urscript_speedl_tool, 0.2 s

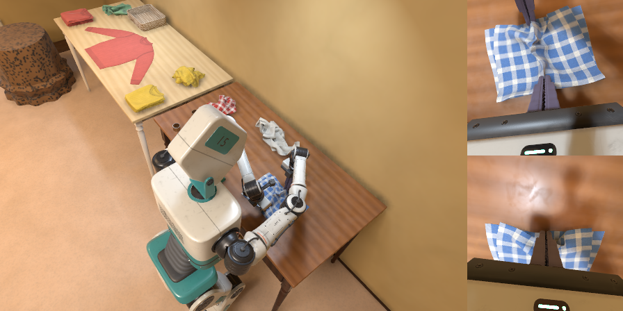R 319 1316 882, -8 99 -7, 60 -1 -80, 3. L 193 1292 765, 31 92 24, 60 1 -80, 2. Base. Camera 2118, 3 77 64, 100 -3 0

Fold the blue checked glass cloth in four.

speedl(in_tool([-0.003, 0.003, -0.082, 0.03, 0.08, 0.00]), a=5) # right
rq_move(244) # right
speedl(in_tool([0.015, -0.006, -0.046, 0.00, -0.07, 0.00]), a=5) # left
rq_move(245) # left
set_base([0.000, 0.000, 0.00])
